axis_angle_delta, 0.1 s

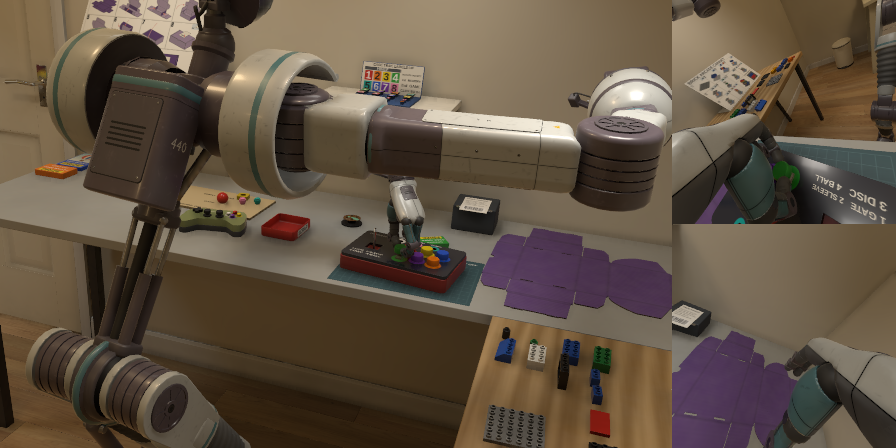R 714 -635 282, 0 1 -100, 99 -16 0, 119, tips 21 -14 152, 30 130 154, 6 130 155. L 568 -213 63, 1 0 -100, 64 77 1, 12, tips 24 -35 133, 26 -79 135, 9 -55 79. Base. Camera -881 -785 729, 83 43 -36, 48 -88 5

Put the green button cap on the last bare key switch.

right position: 0.0 0.0 0.0; thumb: 0.0 0.0 0.0
left position: 0.0 0.1 -0.4; gripper: 0.0; thumb: 0.1 -1.0 -0.4; index: 0.2 1.1 -0.4; middle: 0.0 0.0 0.0
base: 0.0 0.0 0.0
